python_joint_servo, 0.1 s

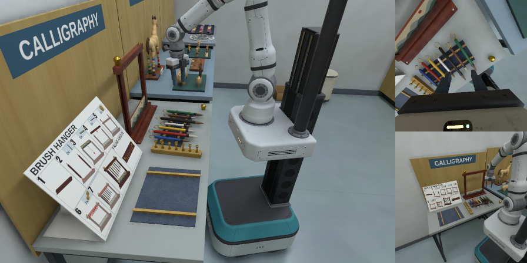R joints 28 9 121 0 53 21, 409 -186 211, -5 3 -100, -76 -65 2, 48. Torso joints 442. Base. Camera 507 957 687, -14 -82 -56, -99 16 2
arm.servo_j([0.490, 0.154, 2.111, 0.001, 0.931, 0.374])
arm.gripper.move(0.048)
torso.move(0.442)
base.move(0.000, 0.000, 0.000)

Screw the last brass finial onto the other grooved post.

arm.servo_j([0.545, 0.161, 2.176, -0.001, 0.852, 0.145])
